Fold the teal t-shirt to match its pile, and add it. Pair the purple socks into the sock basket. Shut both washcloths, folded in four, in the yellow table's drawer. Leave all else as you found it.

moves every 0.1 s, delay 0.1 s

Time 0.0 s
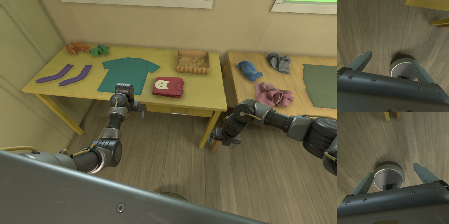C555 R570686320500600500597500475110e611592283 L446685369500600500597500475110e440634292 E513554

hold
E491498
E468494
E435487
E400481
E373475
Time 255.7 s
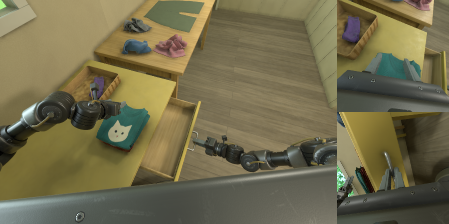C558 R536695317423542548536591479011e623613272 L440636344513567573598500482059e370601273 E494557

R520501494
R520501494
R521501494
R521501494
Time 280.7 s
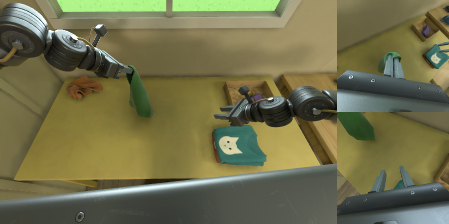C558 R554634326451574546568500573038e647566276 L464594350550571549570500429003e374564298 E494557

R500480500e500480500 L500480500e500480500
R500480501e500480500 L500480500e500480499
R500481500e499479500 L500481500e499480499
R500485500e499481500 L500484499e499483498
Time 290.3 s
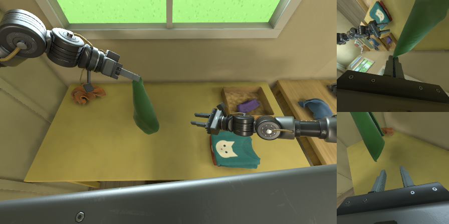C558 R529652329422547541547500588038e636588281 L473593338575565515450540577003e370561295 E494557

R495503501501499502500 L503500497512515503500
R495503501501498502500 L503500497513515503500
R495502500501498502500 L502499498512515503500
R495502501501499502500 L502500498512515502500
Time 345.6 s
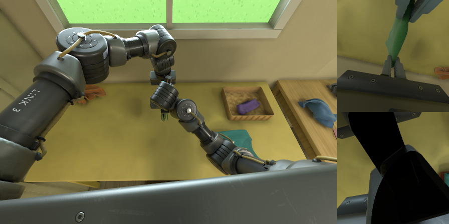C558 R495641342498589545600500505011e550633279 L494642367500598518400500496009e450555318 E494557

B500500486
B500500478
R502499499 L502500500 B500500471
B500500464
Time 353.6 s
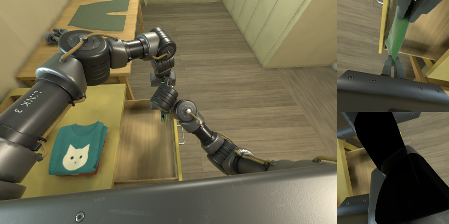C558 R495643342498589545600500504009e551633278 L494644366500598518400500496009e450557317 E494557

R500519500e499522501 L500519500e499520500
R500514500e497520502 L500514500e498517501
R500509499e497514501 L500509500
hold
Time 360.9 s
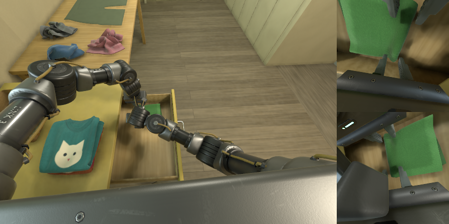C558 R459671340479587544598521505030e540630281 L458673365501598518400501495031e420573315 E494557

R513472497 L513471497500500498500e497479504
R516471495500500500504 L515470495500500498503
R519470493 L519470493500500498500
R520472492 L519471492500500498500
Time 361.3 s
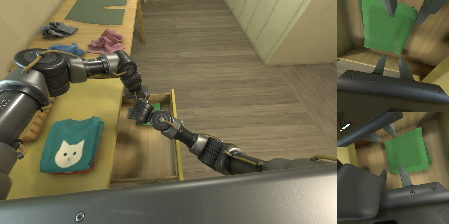C558 R464660339479587544598521505034e542631279 L463661364503598518400504495034e418566317 E494557

R516477494 L517476494499500498500
R512484496 L512484495499500498500
R506491498 L507491498
L502497499
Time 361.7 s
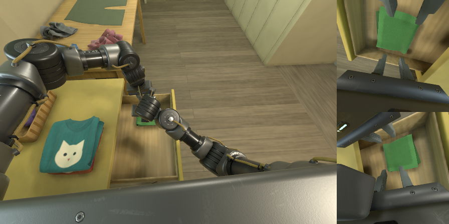C558 R470650336479587544598521505034e543633276 L469651361506598518400507495034e418560318 E494557

hold
hold
hold
R500495500e499495500 L500495500e500495500
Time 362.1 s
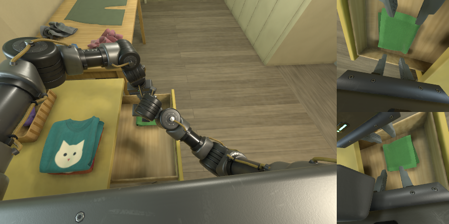C558 R471649336479587544598521505034e543633275 L470651361506598518400507495034e418560318 E494557

R500487500e499487500 L500487500e500486500
R500478500e499480500 L500478500e500478500
R500475499e499477500 L500475499e499476500
R500476499e499477500 L500476499e499477500
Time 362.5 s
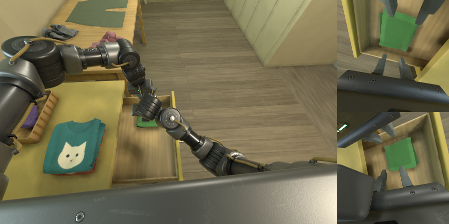C558 R471648336479587544598521505034e543634275 L470650361506598518400507495034e418560318 E494557

R500481500e501478500 L500481500e501480500
R500490500e502486500 L500490500
Re501495500
R501501500
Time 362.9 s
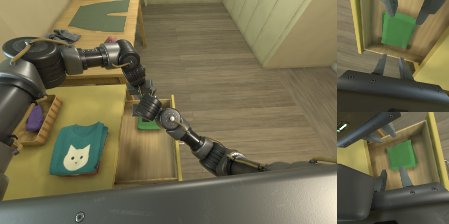C558 R471649336479587544598521505034e543634275 L470651361506598518400507495034e418560318 E494557

hold
hold
hold
L498497500500496500500
L495495499499492500500
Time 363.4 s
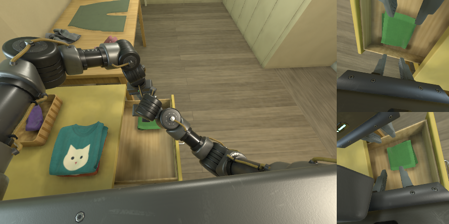C558 R471649336479587544598521505034e543633275 L470651361506598518400507495034e418560318 E494557

L492492498497487500500
L490489497496483499500
L488487497496480499500
L487487496496480499500
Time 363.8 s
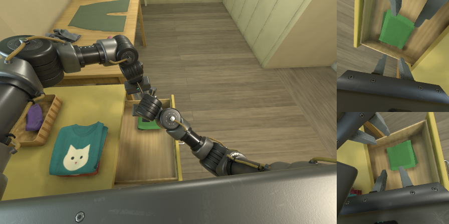C558 R471649336479587544598521505034e543633275 L466647360504599515404507475034e417559318 E494557

L487487496496481499500e494487500
L486487496496481500500e496482500
L486487495496481500500e495480499
Re500500500 L486487495496481499500e494480499
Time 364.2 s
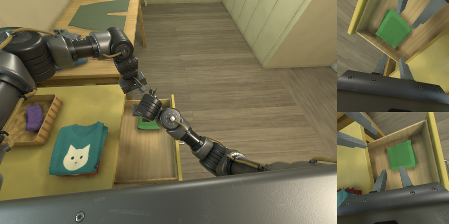C558 R471649336479587544598521505034e543634275 L461642358501599510414506449034e414555317 E494557

L488489495498481498500e489484498
L490489497500481497500e485488497
L491491497502481496500
L492491499503481496500
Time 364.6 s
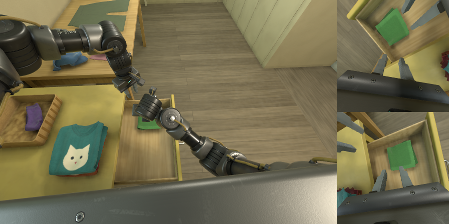C558 R471649336479587544598521505034e543634275 L456637357502600509431507428034e410548317 E494557

L492491499503481496500
L492491498503481495500
L491490498503481495500
L490490497503481496500
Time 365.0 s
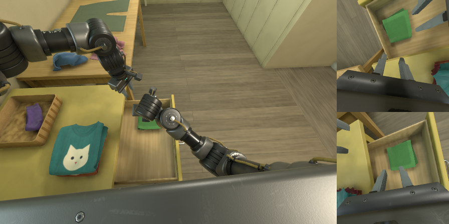C558 R471649336479587544598521505034e543633275 L452634356505599514454515413034e402547314 E494557

L490490498503481496500
L491491498503480496500
L491491498503481496500
L490491497504481496500e486494493
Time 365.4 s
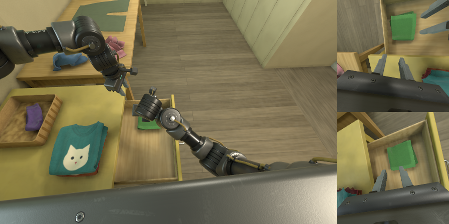C558 R471649336479587544598521505034e543633275 L448630356506598520480521404034e395547312 E494557

L490491497504481496500e487487493
L490491497503481496500e489489494
L491492497503481496500e489494494
L491493498503481495500e489499494
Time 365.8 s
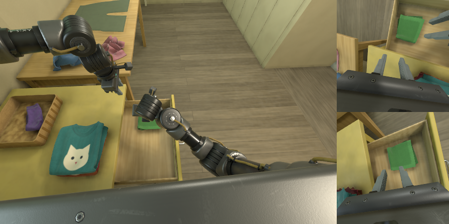C558 R471649336479587544598521505034e543634275 L444626355506596526507526404034e390544309 E494557

L491495497503481495500e490498494
L491495497503481496500e492498495
L492496497504481496500
L493496498504482495500e492497495
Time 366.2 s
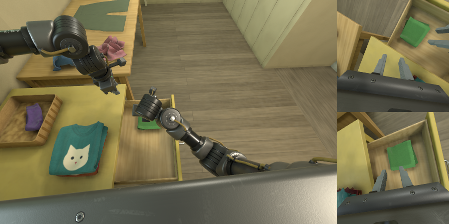C558 R471649336479587544598521505034e543633275 L441624353504595532534529411034e386543307 E494557

L493498497504482493500e491494494
L493499497505483492500e488496492
L493499496505483491500
L493498497505483491500
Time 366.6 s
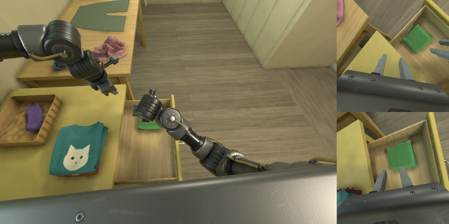C558 R471649336479587544598521505034e543633275 L438623352504592539558530424034e382542304 E494557

L493498497505483491500
L493499497505483492500
L493499497505483492500
L494498497505483492500
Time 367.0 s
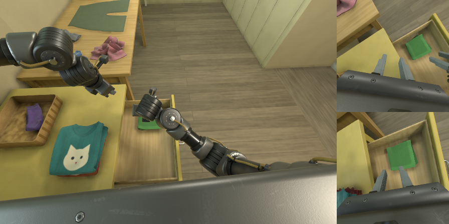C558 R471649336479587544598521505034e543633275 L435623351505588546578526443034e377544301 E494557

L494498497505483492500
L494498496506483492500
L494499496506483491500
L494499496505482491500e497501498
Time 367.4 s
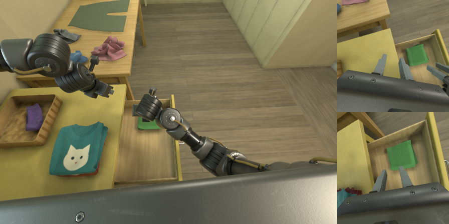C558 R471649336479587544598521505034e543633275 L432622350503584554592519465034e374546299 E494557

L493499496505483492500e499499499
L494498496505483492500
L494499496505483492500
L494498496505483492500
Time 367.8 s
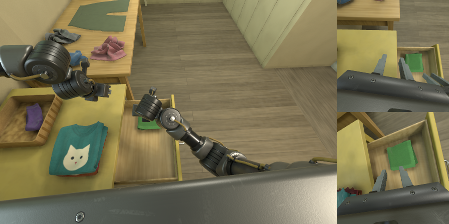C558 R471649336479587544598521505034e543633275 L430621348499580560599509490034e373547298 E494557

L496500497504487493500e501511500
L497500499503490495500e498534498
L497501499502494497500e497536496
hold
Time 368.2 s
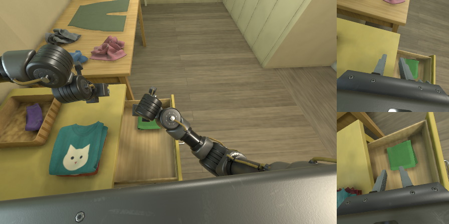C558 R471649336479587544598521505034e543634275 L428621348496577563600500507034e373553298 E494557

hold
hold
hold
hold
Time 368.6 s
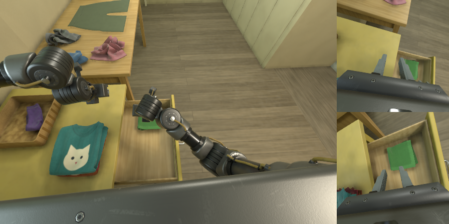C558 R471649336479587544598521505034e543633275 L428622347495577564600500508034e372558297 E494557

hold
R500499501501500500500
R502497505503499500500
R505494511506497500500
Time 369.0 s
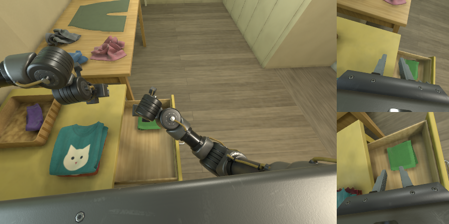C558 R471649336479587545598521505034e543633275 L428622347495577564600500508034e373558297 E494557

R507490517510496500500
R509487521513494501500
R512483525516492501500
R515480526518490501500
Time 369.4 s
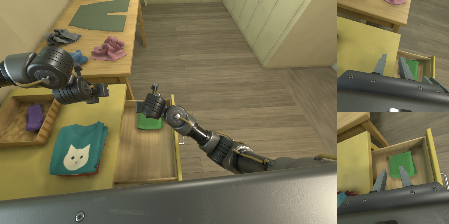C558 R474645343475579556597520515034e550632281 L428622347495577564600500508034e373557297 E494557

R517477526519488500500
R520476523519485499500e551479530
R522476519518483499500e556473529
R526478514517482498500e561466527
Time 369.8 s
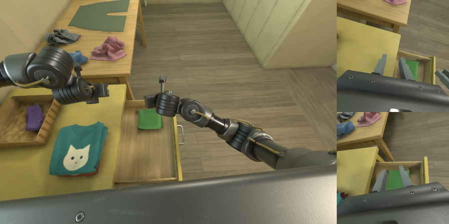C558 R481635353465563569592512536034e569625292 L428621347495577564600500508034e372557297 E494557

R530481508515481497500e563461522
R536484502512480495500e565456518
R540488496508481495500e563452512
R544491491505482494500e563449506
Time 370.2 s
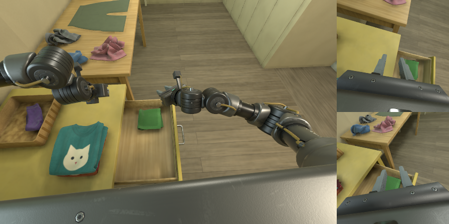C558 R494628356449551569580498560034e594610302 L428621347495577564600500508034e372557297 E494557

R547494486502483493500e561447499
R550496481500485493500e557448491
R551498477497487494500e552450485
R550498475495489495500e547455480
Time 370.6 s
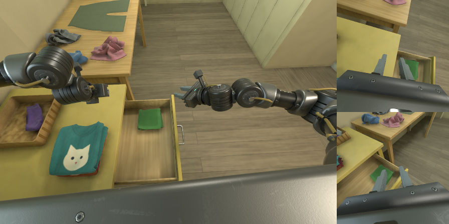C558 R513626349440555558564490576034e618589301 L428622347495577564600500508034e372557297 E494557

R547498474493491496500e542460476
R542498473493493496500e536465475
R537498474493494497500e528469476
R531498476493496498500e523474478
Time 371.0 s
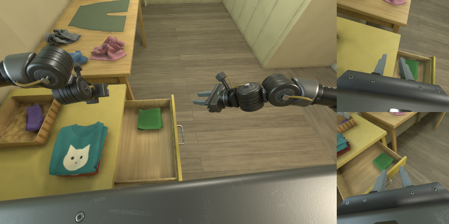C558 R532625338437563546554493584034e635573292 L428621347495577564600500508034e372557297 E494557

R525498479494497499500e518482479
R518498484495498499500e513488484
R512499489e509491489
R505499495
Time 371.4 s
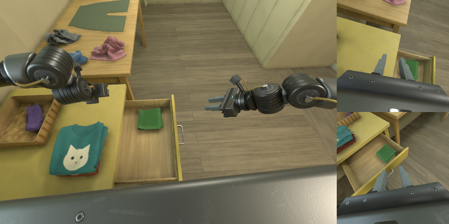C558 R541624330436567538551499586034e643565283 L428621347495577564600500508034e372557297 E494557

R501500498
hold
hold
B500500501
B500500505
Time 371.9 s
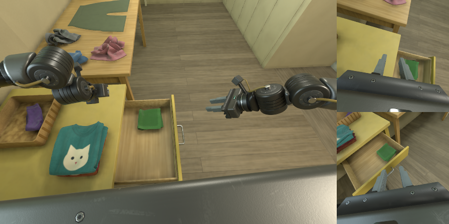C558 R542624329436567538551499586034e644563281 L428621347495577564600500508034e372557297 E494557

B500500512
B500500521
L498500500 B500500528
R498499500499499500500 B500500535
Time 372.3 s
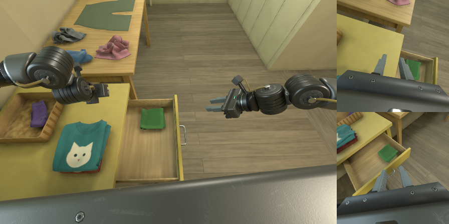C558 R542624329436567538551499586034e645563280 L428621347495577564600500508034e373557299 E494557

B500500542
B500500548
L499500499 B500500554
R499500500 B500500560
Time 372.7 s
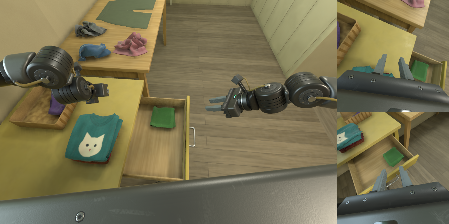C558 R542624329436567537550500587034e645563279 L427621347495577564600500508034e374557299 E494557

B500500565
L499500500 B500500570
B500500575
B500500579
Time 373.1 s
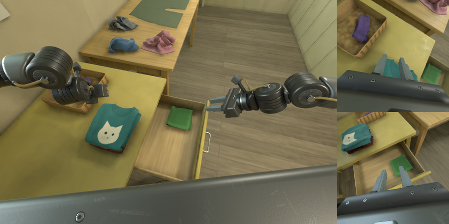C558 R542624329436567537550500587034e646563278 L427621347495577564600500508034e374557300 E494557

B500500582
B500500585
B500500587
L499500499 B500500588
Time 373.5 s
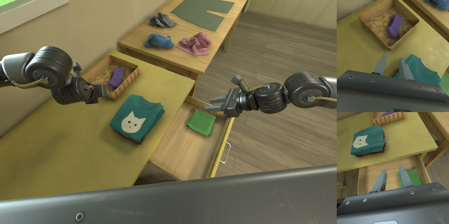C558 R542624329436567537550500587034e646563277 L427621347495577564600500508034e374557301 E494557

B500500588
B500500590
B500500591
R499500500 B500500589
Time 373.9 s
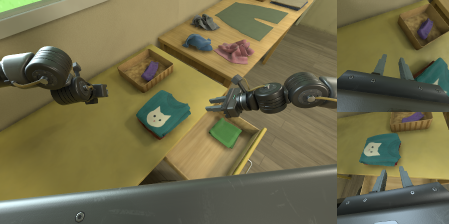C558 R542624329436567537550500587034e646563277 L427622347495577564600500508034e374558300 E494557

B500500588
B500500585
B500500583
B500500579
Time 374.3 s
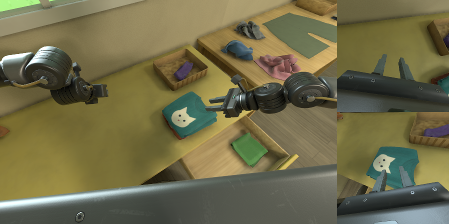C558 R541624329436567537550500587034e646563278 L427622347495577564600500508034e374558300 E494557

L501499500 B500500576
B500500571
B500500567
R501499499 B500500561
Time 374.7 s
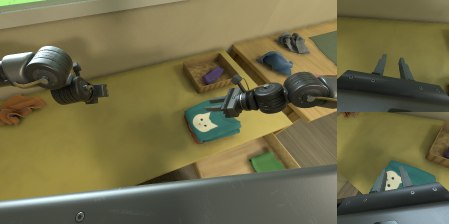C558 R541624329436567537550500587034e645563279 L427621347495577564600500508034e374557300 E494557

B500500556
L501500500 B500500549
B500500542
R501500500 B500500536
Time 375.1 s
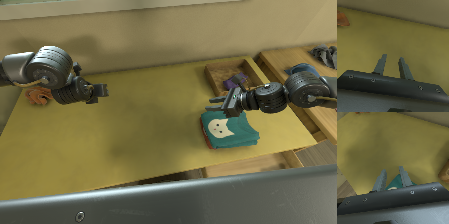C558 R542624329436567537550500587034e645563280 L427621347495577564600500508034e373557299 E494557

B500500530
B500500523
L501500500 B500500515
R501500499 B500500507
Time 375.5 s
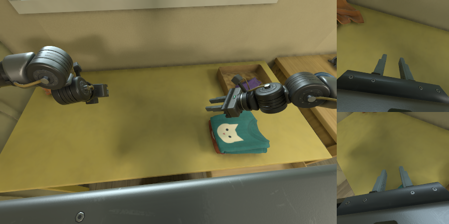C558 R542624329436567537550500587034e644563281 L427622347495577564600500508034e372558298 E494557

L502499500
L501499500
hold
R500500500
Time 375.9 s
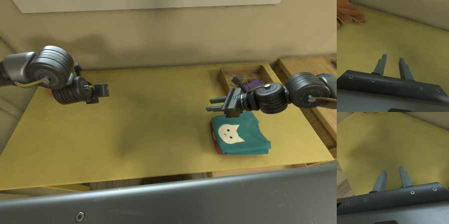C558 R542624329436567537550500587034e644563282 L428621347495577564600500508034e372557297 E494557

hold
hold
hold
L494502505e495497495
L487505511500499500500
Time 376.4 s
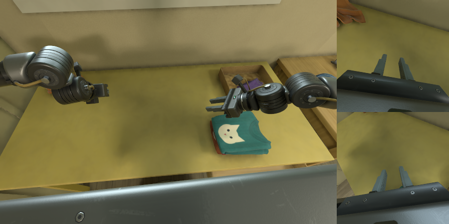C558 R542624329436567537550500587034e644563282 L427621347495577564600500508034e372557297 E494557

L478508519500498500500
L472510523499497500500
L468511527499496500500
L469512527500497499500
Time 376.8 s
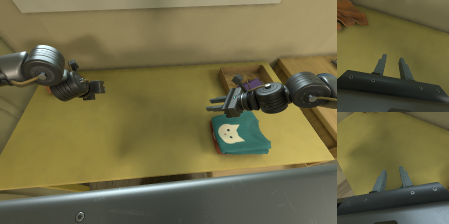C558 R542623329436567537550500587034e644563282 L420624354493577563599500511034e367559292 E494557

L469512526500497500500
L469512526500497500500
L469512527500496500500e497503496
L470513527500496500500
